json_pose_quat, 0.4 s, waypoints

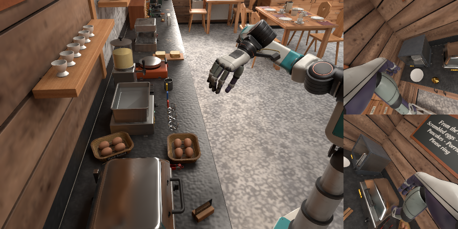R 371 -407 1417, 29 -14 -95, 93 -18 31, 42, tips 15 19 122, 21 76 123, 4 76 123, -12 76 120, -28 78 107. L 520 -8 1596, 0 0 -100, -100 0 0, 93, tips 15 10 122, 21 -103 119, 4 -105 123, -13 -106 119, -28 -101 98. Camera 1013 -53 1819, -60 -55 -58, -67 74 -1
{"right": {"position": [0.371, -0.407, 1.417], "rotation": [0.146, 0.766, 0.622, 0.071], "gripper": 0.042, "thumb": [0.015, 0.019, 0.122], "index": [0.021, 0.076, 0.123], "middle": [0.004, 0.076, 0.123], "ring": [-0.012, 0.076, 0.120], "little": [-0.028, 0.078, 0.107]}, "left": {"position": [0.520, -0.008, 1.596], "rotation": [0.000, 0.707, -0.707, 0.000], "gripper": 0.093, "thumb": [0.015, 0.010, 0.122], "index": [0.021, -0.103, 0.119], "middle": [0.004, -0.105, 0.123], "ring": [-0.013, -0.106, 0.119], "little": [-0.028, -0.101, 0.098]}}

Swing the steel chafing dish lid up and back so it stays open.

{"right": {"position": [0.422, -0.410, 1.334], "rotation": [0.222, 0.785, 0.568, 0.112], "gripper": 0.027, "thumb": [0.016, 0.034, 0.118], "index": [0.021, 0.066, 0.122], "middle": [0.004, 0.070, 0.122], "ring": [-0.012, 0.075, 0.120], "little": [-0.028, 0.077, 0.107]}, "left": {"position": [0.521, -0.008, 1.596]}}
